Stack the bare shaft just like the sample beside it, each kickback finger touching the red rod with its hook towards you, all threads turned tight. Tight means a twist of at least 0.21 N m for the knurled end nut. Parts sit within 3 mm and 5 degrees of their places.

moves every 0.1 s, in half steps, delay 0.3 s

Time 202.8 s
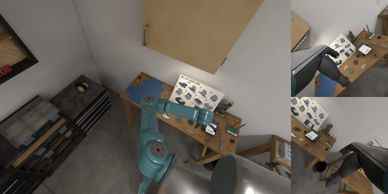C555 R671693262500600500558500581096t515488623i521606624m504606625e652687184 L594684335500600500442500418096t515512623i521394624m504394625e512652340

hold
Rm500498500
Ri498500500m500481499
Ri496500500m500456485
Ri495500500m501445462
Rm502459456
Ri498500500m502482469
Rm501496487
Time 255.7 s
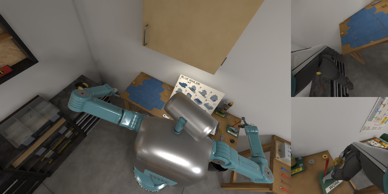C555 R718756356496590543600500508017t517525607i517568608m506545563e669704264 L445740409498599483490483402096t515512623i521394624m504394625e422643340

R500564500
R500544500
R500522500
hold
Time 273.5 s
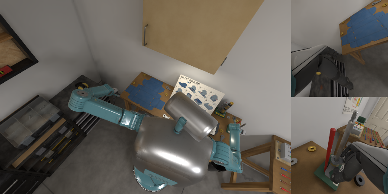C555 R716777352516591537592500460027t517518606i516576607m506544574e654730279 L445740409498599483490483402096t515512623i521394624m504394625e422643340

R454500531e490512521
R468500543e495510536
R482500548e496508544
R494500537
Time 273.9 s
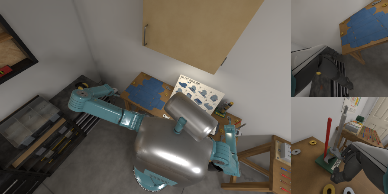C555 R706777352516591537592500460027t517518606i516576607m506544574e650733274 L444740409498599483490483402096t515512623i521394624m504394625e422643340

R500500524
R501500511
R502500504500500500500
hold
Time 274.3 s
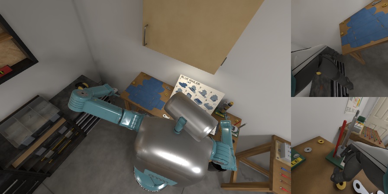C555 R702777361516591537592500460027t517518606i516576607m506544574e649734282 L445740409498599483490483402096t515512623i521394624m504394625e422643340

hold
R495490482
R490478457
R498468429
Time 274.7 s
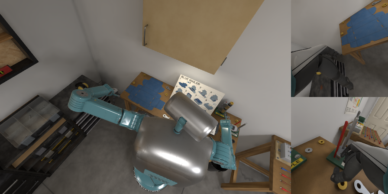C555 R702777361516591537591500459027t517518606i516575607m506544574e649735284 L444740409498599483490483402096t515512623i521394624m504394625e422643340

R507458413e514470411
R513452403e513460403
R514450398e505456400
R514448396
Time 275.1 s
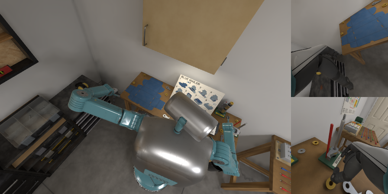C555 R702772350516591537591500460027t517518606i516576607m506544574e649733275 L444740409498599483490483402096t515512623i521394624m504394625e422643340

R513446394
R514448393
R515450394
R515452394e453470430
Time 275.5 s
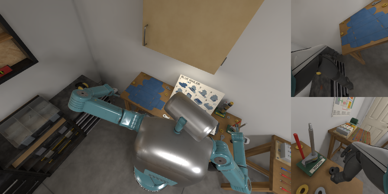C555 R704761328516591538592500460027t517518606i516576607m506544574e650724253 L445740409498599483490483402096t515512623i521394624m504394625e422643340

R516456400e452470437
R513464418e459478453
R509476441e470486471
R505488470e483492486
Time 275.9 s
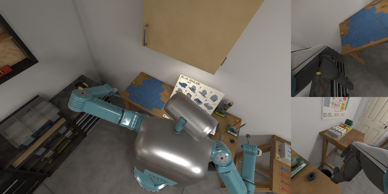C555 R707750305516591537592501460027t517518606i516576607m506544574e641717236 L445740409498599483490483402096t515512623i521394624m504394625e422643340

R502498489
R501500498
hold
hold
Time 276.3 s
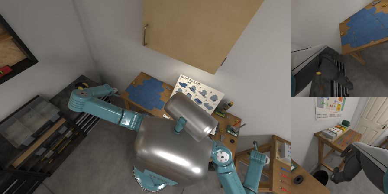C555 R709745295516591537592501460027t517518606i516576607m506544574e634714229 L445740409498599483490483402096t515512623i521394624m504394625e422643340

hold
B501502501
B503506503
B506513507
B509520511
B512526514
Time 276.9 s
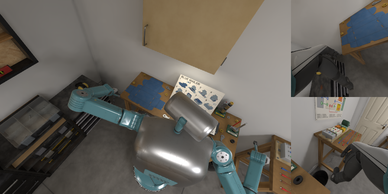C555 R709746295516591537592500460027t517518606i516576607m506544574e634714229 L444739409498599483491483402096t515512623i521394624m504394625e422643340

B514532517
B517538520
B519544523
B521548526
